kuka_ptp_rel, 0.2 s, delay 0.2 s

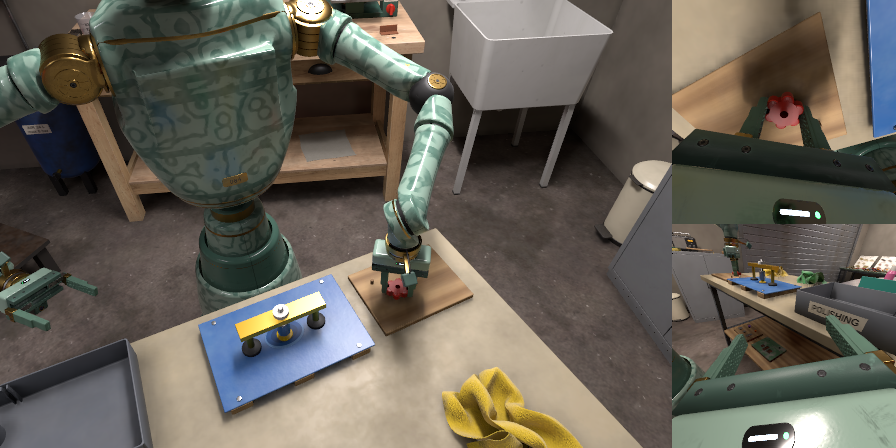R joints -1 79 -70 83 15 88 144, 267 -404 843, 71 70 -7, 69 -66 28, 110. L joints 77 38 -96 81 -128 84 -14, 513 233 829, 0 1 -100, -60 -80 0, 44. Torso joints 350. Base. Camera 1001 -131 1586, -66 30 -69, 43 90 -2

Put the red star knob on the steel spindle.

R: PTP_REL {A1 0.04, A2 -0.03, A3 0.01, A4 -0.06, A5 -0.02, A6 -0.01, A7 0.08}
L: PTP_REL {A1 2.31, A2 -2.16, A3 0.99, A4 2.39, A5 -0.96, A6 4.24, A7 8.16}
L: GRIP(34.0)
